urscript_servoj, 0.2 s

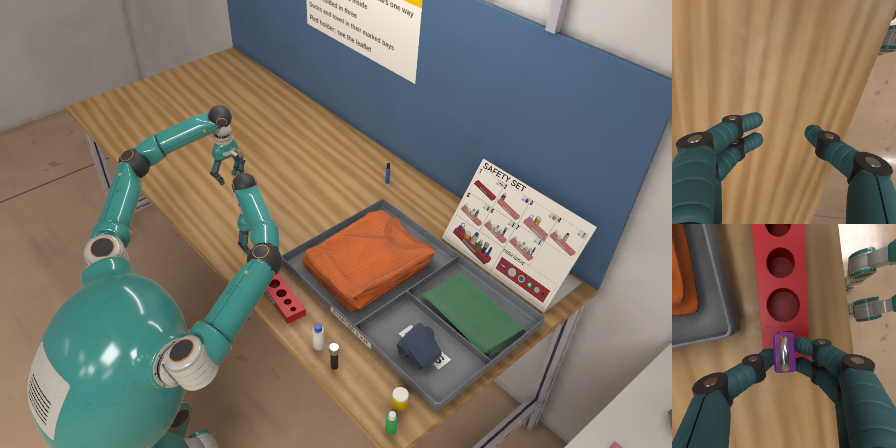R joints 134 14 -77 56 -81 106 80, 505 103 82, -5 -21 -98, -99 15 1, 15, tips 0 -16 145, 12 16 146, -12 17 147. L joints 126 78 -71 72 -80 109 -149, 580 364 181, 0 0 -100, -99 -11 0, 42, tips 0 30 146, 12 -29 147, -12 -29 147. Torso joints 340. Base. Camera -203 -1139 1488, 47 57 -68, 77 -64 -1
servoj([2.3309, 0.2378, -1.3369, 0.9728, -1.4151, 1.8555, 1.3928]) # right
rq_move(225) # right
set_thumb([0.000, -0.016, 0.145]) # right
set_index([0.012, 0.016, 0.146]) # right
set_middle([-0.012, 0.017, 0.147]) # right
servoj([2.1979, 1.3567, -1.2416, 1.2522, -1.3964, 1.9062, -2.6027]) # left
rq_move(170) # left
set_thumb([0.000, 0.030, 0.146]) # left
set_index([0.012, -0.029, 0.147]) # left
set_middle([-0.012, -0.029, 0.147]) # left
set_torso([0.340])
set_base([0.000, 0.000, 0.0000])

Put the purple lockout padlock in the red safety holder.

servoj([2.3339, 0.2390, -1.3581, 0.9844, -1.4020, 1.8374, 1.3921]) # right
rq_move(254) # right
set_thumb([0.000, -0.004, 0.141]) # right
set_index([0.012, 0.005, 0.142]) # right
set_middle([-0.012, 0.007, 0.144]) # right
servoj([2.2048, 1.3573, -1.2472, 1.2514, -1.3940, 1.9064, -2.6033]) # left
rq_move(171) # left
set_thumb([0.000, 0.029, 0.146]) # left
set_index([0.012, -0.029, 0.146]) # left
set_torso([0.338])
set_base([0.000, 0.000, 0.0004])
